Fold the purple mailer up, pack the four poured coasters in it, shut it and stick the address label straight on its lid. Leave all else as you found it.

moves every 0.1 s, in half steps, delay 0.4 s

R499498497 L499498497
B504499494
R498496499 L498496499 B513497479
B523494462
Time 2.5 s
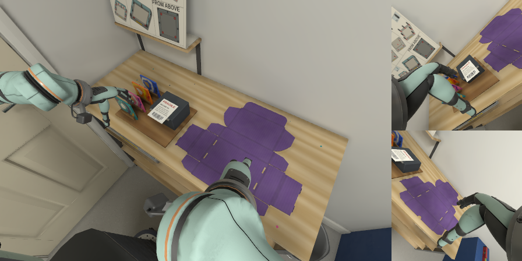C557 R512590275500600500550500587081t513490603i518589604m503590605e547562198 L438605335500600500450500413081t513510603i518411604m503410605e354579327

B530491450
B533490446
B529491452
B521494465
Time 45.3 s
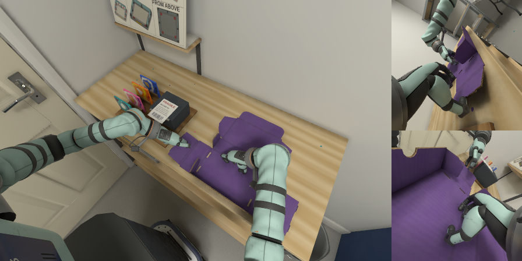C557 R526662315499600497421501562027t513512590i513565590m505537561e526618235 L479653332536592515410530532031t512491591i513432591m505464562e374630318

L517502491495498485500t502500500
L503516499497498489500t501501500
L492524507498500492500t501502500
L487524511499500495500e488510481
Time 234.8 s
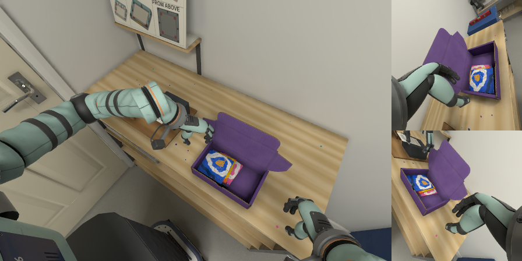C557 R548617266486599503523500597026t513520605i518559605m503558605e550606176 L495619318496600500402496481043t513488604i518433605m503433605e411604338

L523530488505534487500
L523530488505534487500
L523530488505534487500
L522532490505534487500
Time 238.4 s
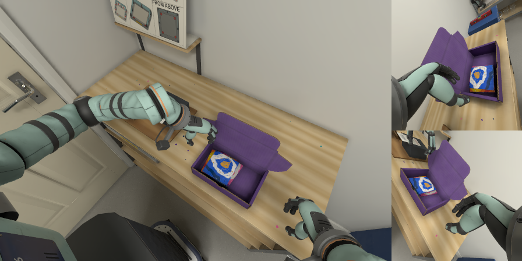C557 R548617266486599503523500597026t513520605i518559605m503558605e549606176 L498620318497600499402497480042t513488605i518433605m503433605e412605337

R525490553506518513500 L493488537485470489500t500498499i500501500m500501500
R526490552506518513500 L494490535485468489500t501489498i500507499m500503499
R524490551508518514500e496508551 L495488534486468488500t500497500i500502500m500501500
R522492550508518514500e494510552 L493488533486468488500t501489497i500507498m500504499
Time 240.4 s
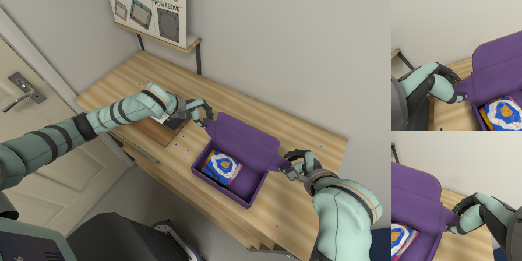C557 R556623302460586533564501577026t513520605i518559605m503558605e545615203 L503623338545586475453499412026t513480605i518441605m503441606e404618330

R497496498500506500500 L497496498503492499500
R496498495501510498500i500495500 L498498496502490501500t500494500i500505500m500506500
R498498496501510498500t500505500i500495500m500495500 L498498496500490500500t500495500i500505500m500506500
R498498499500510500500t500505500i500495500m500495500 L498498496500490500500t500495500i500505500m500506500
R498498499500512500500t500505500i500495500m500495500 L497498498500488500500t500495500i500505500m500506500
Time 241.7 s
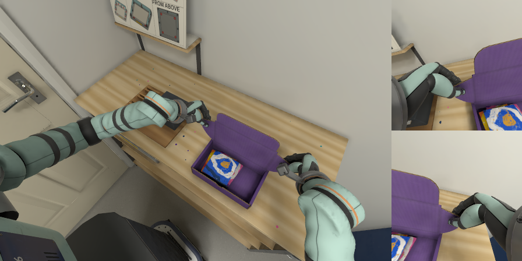C557 R556623302468585540578500562003t513532605i518546606m503547606e543617202 L502623338549586485472500404003t512469605i518455606m503454607e408621328

R486498488500536500500t504523489i498487494m500488494 L494496483500464500500m500513493
R484498488500536500500i497489494 L494498483501464498500
R479498488501532498500t506523489 L494498478503468499500t507476488
R476500486504528498500 L495500472504472498500
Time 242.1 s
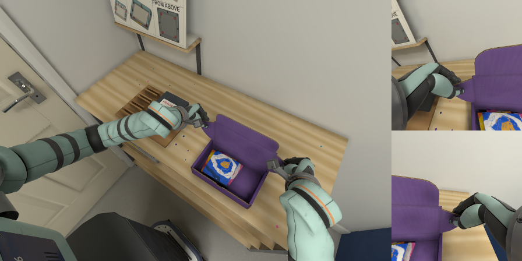C557 R554623300478586546590500543000t512534604i519543604m504548606e540621203 L502624336551586497495500400000t512466604i518458604m504453606e414625322

R473502487506520497500 L497502468505480496500
R468504487506510497500 L499504465507488495500t509477489i502513493m499514492e511520456
R467506490507504495500i501486493 L502508464508496493500e502520464
R467508493511500493500 L504510468510500494500e493516480
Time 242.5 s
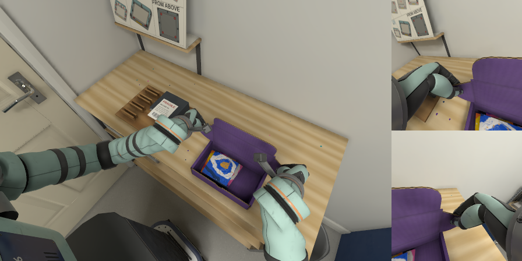C557 R552624298491585551598499518000t509535604i515543604m502548606e535625207 L500624333551585511521500402000t509466604i515458604m505453606e423631310

R469512494514498492500t504521489i500483492m502492496 L503512470514502492500i500516493m502509496e483510497
R472514493516494488500 L502514471516506488500t503477489m502506498e471510506
R474520490517492487500t499522489i497484493m501497499 L495520476519506488500t501477489i499515493m502503499e463512509
R475526483519492488500 L491526476519508488500
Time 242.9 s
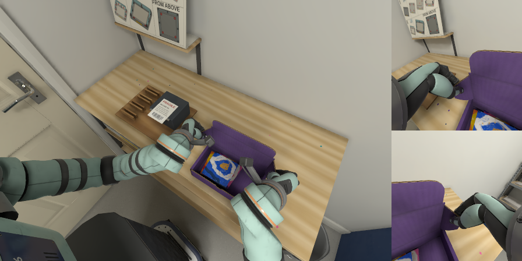C557 R547624295500583556600495507000t513535604i516545605m502545605e530630206 L500625327552582522532505405000t512465604i516456604m502455605e426635300

R478530483518492489500e505500438 L492530474518508489500t496478489
R477534487516490488500t496521489m500496498e504496445 L494532474518510489500t495478489i493518492m500505497e460506514
R478538490516490488500e500498447 L495536476518512489500e458508508
R480540491516490488500e497498452 L493540480517510491500e458508506
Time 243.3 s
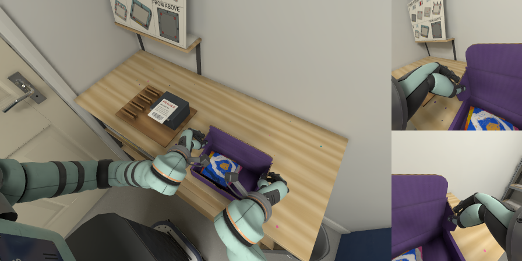C557 R542627292507575566599485507000t518536604i520548606m504542603e530632197 L499627321559575532532515406000t519465604i520453606m503459604e420638300

R485542489515490486500m500499499e498496455 L489542487518508492500i500520491m501508496e459508504
R489542491512490486500 L490542490517508491500t494483491i502520491e462508502
R492534493507492492500 L492532493510508494500t493483491i502519492m502507496e474506501
R495518497
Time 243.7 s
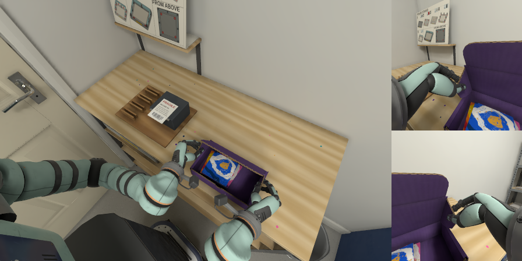C557 R539633288512563576596474506000t521536604i524549606m504540603e530633184 L496633317566563540531526408000t520463603i517451606m503458604e410640302

hold
hold
R495510501 L504506498
R492508502 L506504497e500504491
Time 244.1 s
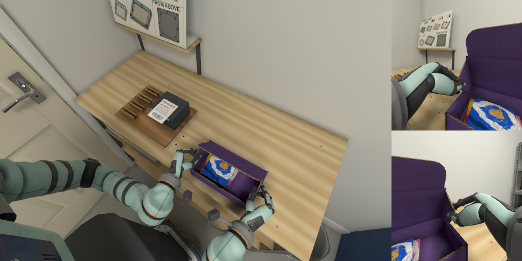C557 R538638286515553584593465506000t525540602i527555607m504539602e529633177 L495638315572553545530536411000t525459602i517451606m504464601e404642302

R488508505 L507502495e501506487
R487508506 L507502495e500504488
Le499502490
R488510505 L504504498
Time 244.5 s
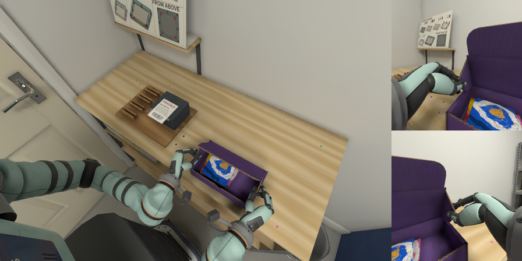C557 R538638286515553584593464505000t525540602i527555608m504539602e528633177 L494639315571553545530536411000t527459602i519450606m504464600e404642301

R488512505 L504506498e497502494
L503508499e496504491
R490514506 L503508499t490484492i498522490m500500501e494504494
L503510499e496504495
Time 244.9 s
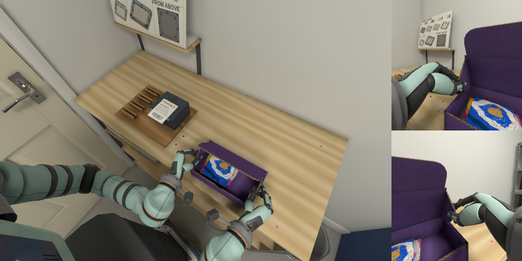C557 R537638286516553584593465505000t525541601i527556608m504539602e528633178 L495639314571554546530536412000t526459602i518450607m504464600e404644298

Le497502498
hold
hold
R492508509 L503504502
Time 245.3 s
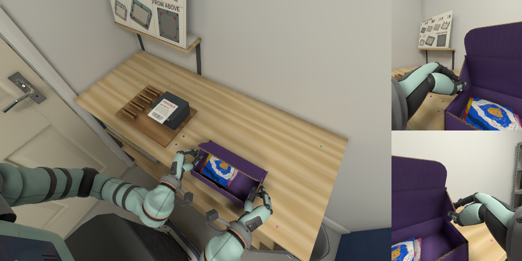C557 R537638286516552584593465505000t525542601i527557608m504539602e528634178 L495639314571553546530536412000t526459601i517450607m504464601e403645295

R492502509 L505500503
R493496512 L506496506e500502491
R493492512 L506492506e501502487
R492492509 L503492502e502500497
R493492508t494518490m500499500 L502492501e501498505
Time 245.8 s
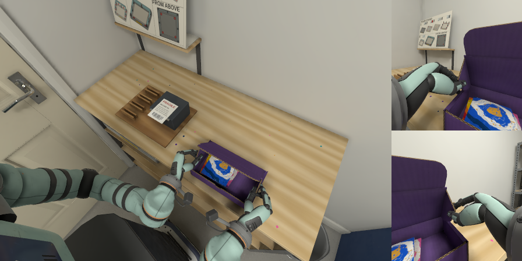C557 R537638286516552584593465505000t525542601i527557608m504539602e528634178 L495639314571553545530536411000t526458601i516450606m504464601e403645294

Le501498507
hold
hold
R489500503t496510496i494487497
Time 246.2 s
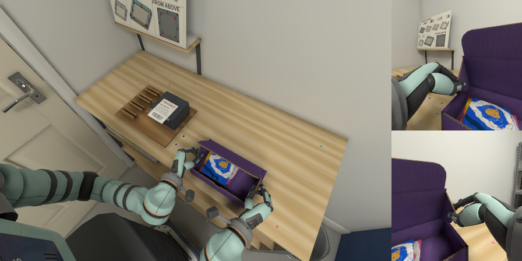C557 R537637288515554583594465506000t523540602i526554607m504539602e528634179 L496638315571554545530535411000t524459602i515450606m504464601e403646292

R486500504t500501500i500500501
R485502503t500499500i501501500m500501500
R485504503t500498500i502500499m500503500 L502498497500504500500
R486504504t499497500i501500499 Lt493485492
R487504502t498497500i500499499m500505501
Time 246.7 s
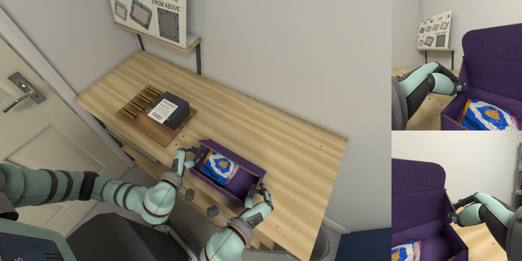C557 R537636288515554583594465506000t523540602i525555608m504538602e528634180 L496637316571554545530535411000t524459602i515450606m504464601e404646292

R490502501t494490501i497498498m500510502
R492500502t491488501i494494497m500511502
Rt490490501i492491496m500509502
Rt494495501i494490497m500505502
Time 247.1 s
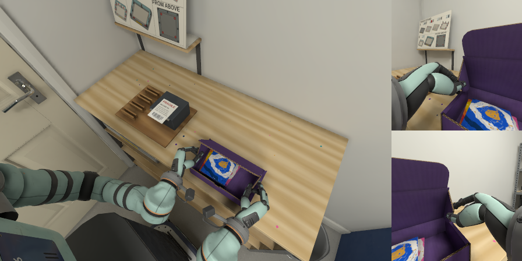C557 R535637288514554583593465506001t524537603i526560608m504540602e527635180 L496637316571554545530535411000t524459602i515450606m504464601e404646292

Rt497499501i495491497
Ri497492498
hold
Ri499496500
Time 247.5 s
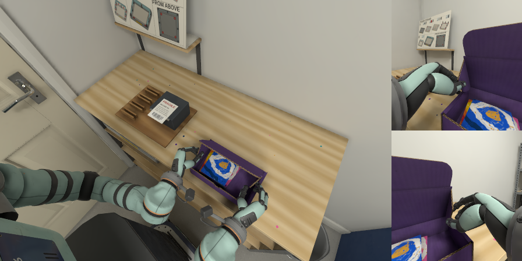C557 R533637288514554583593465507016t516526604i521558605m503551604e526635180 L496637315571554545530535411000t524459602i516450606m504464601e404646292

R497502498t499500500 L499504495
R495506497i500498501 L497508494
R496508495i500499500 L497510494
R497508494i501500500 L498512492
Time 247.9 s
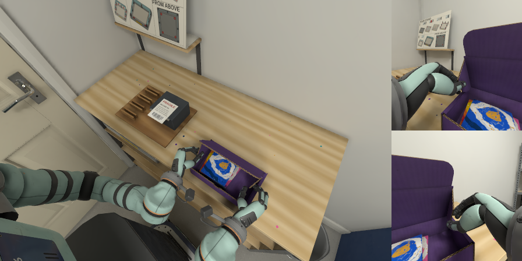C557 R533638288514554583593465508015t513525605i516551603m503553605e526635180 L496637315571554545529535411000t524459602i516451606m504464601e404646292

R497510494i501501500 L498514492
R497510494i501502501 L499514493
R499508495i501502501 L499512493
R500506496i500502501 L499512493t495485492
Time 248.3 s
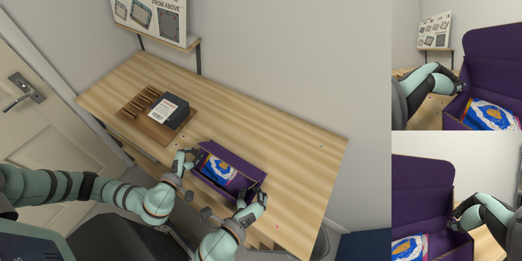C557 R533639288513554583593465508014t513525605i516550604m503553605e526635179 L496639315571554545529536411000t524459602i516450606m504464601e403646292

R500504496i501502500 L500508496
Ri501502500e506494501
hold
hold
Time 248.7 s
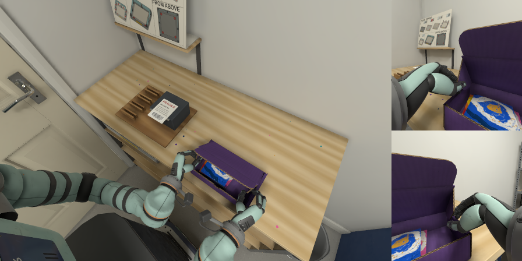C557 R533642286513554583593465508015t513525605i516552605m503553605e525636178 L495641314571554545530536411000t524459602i516450606m504464601e402646291

hold
Ri501500500
R499496502
hold
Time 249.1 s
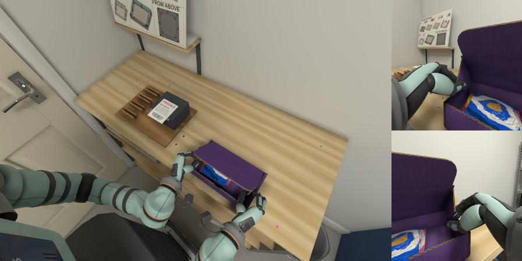C557 R533642286513554583593465508016t513525605i517554605m503553605e526635177 L495642314571554545530536411000t524460602i516450606m504464601e402646291

hold
hold
R499494497t500495500i500506501m500506500 L498502499t496487494i500520491m500499500
R498490492t500489500i500513500m500512500 L497502501t496489495i500519492
R492482477497498498500t500484500i500521500m500515500 L496502500t495490496m499498501
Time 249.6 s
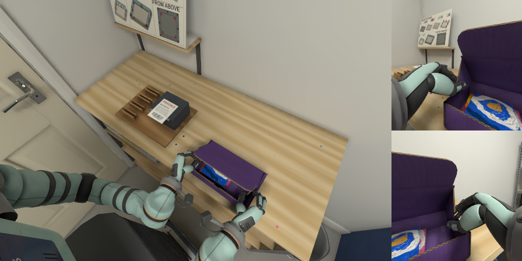C557 R533642286513554583593465508016t513525605i518554605m503553605e526635177 L495642314571554545530536411000t524460602i516450606m504464601e402646291

R488476465493496496500t500482500i500525498m500517500 L496502500i500517493
R496474463484492496500t500481500i500522498m500518500 L496502500t496491496
R506476469475488495500t500484500i500511500m500516500
R515482478471486495500i500503501e547454490 L498502499i500516494
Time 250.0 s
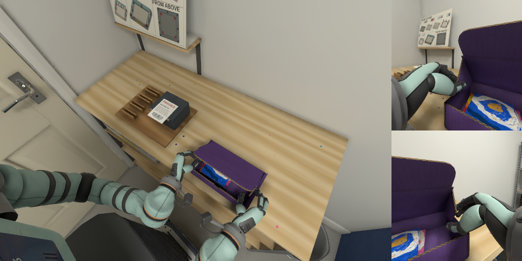C557 R533641285513554583593465508031t512519605i518562606m503561605e526635177 L495642314571554545529536411000t524460602i516451606m504464601e401646291

R518486485468484496500i500498501e552448497 Lm500499500
R519486490467484497500e549446503
R518486492469484498500e545444505
R517486494470482497500 Lt497491496i502514494
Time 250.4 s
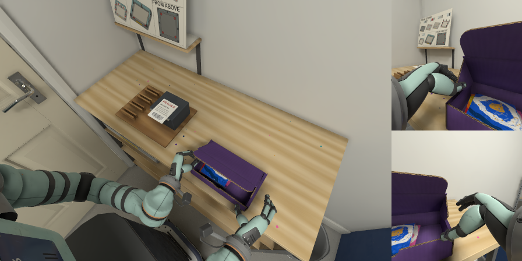C557 R533637277510565575591464520074t512497605i518586605m503581606e530630171 L494642314571554545529536411000t523461602i516451606m503463602e400646291

R516484500470480497500
R516484504470480499500
R514484508469480501500
R511482513470478504500
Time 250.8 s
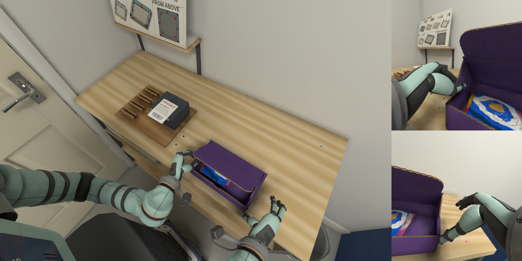C557 R537635275503582558586469540077t512495605i518584605m503584605e541618171 L494642314571554545529536411000t523461602i515452606m503462602e400646291

R511482518472478505500 Li499515494
R510482522474478506500
R508482526474476506500
R507482525474476506500
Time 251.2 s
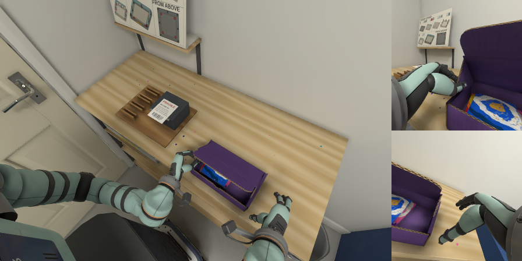C557 R541632275496593537578480559077t512495605i518584605m503584605e550605175 L494642314571554545529536411000t525461602i518452606m503462602e400646291

R506484526474476506500
R505486528475476504500
R502486529476476505500
R499488530475476504500
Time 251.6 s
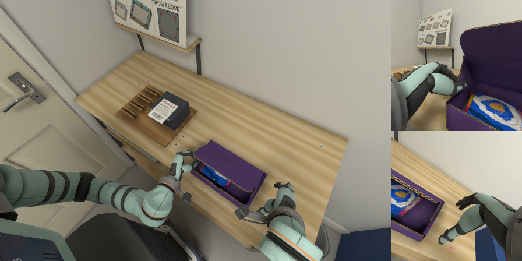C557 R543629280487598515566497575077t512495605i518584605m503584605e555595183 L494642314571554545529536411000t524461602i517452606m503462602e400646291

R497490533475476504500
R495494536475476504500
R492496539476474502500
R485500542478474502500
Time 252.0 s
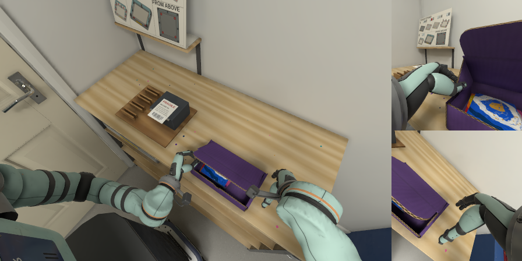C557 R544627286482598493551515585077t512495605i518584605m503584605e557589195 L494642314571554545529536411000t524461602i517452606m503462602e400646291

R480504546478474502500
R478508547478472499500
R475510548479472500500
R474512550479472500500
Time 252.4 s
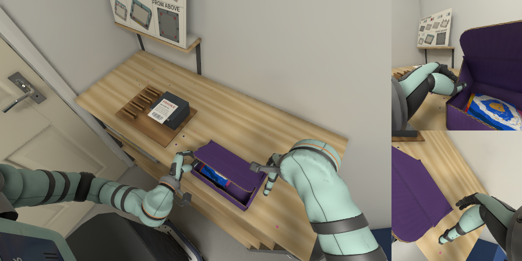C557 R543626294483594470533534588077t512495605i518584605m503584605e555586211 L494642314571554545529536411000t524461602i517452606m503462602e400646291

R475514548480472498500
R475520539482472499500
R476530530487470499500
R480540514492472498500
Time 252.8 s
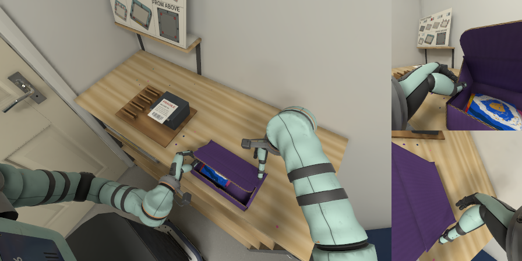C557 R539629304491587452513549586077t512495605i518584605m503584605e548584229 L494642314571554545529536411000t524461602i517452606m503462602e400646291

R486544501498476499500 Lt497490496i500513495
R493528496500486500500
R498506496501496498500
R499498497
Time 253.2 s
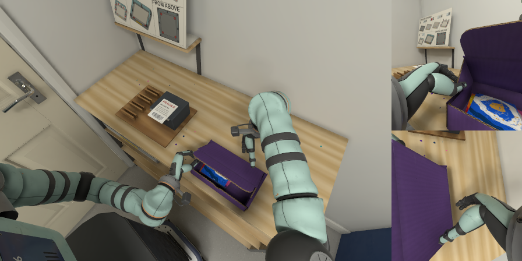C557 R534635312503580440495560580077t512495605i518584605m503584605e535584246 L494642314571554545529535411000t524461602i517452606m503462602e400646291

hold
hold
hold
hold
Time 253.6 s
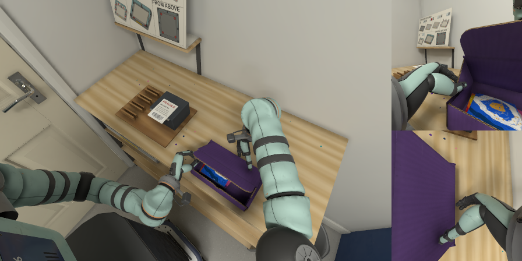C557 R533640312510579440488561578077t512495605i518584605m503584605e532588248 L494642314571554545529536411000t525461602i517452606m503462602e400646291

R500498496
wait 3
R500500496500504500500 L498498499t498495498i499507497
R502504492500506500500 L497496501t499500500i500501500
R499502493500504500500 Lt500501500i500499500m500499500e497504494
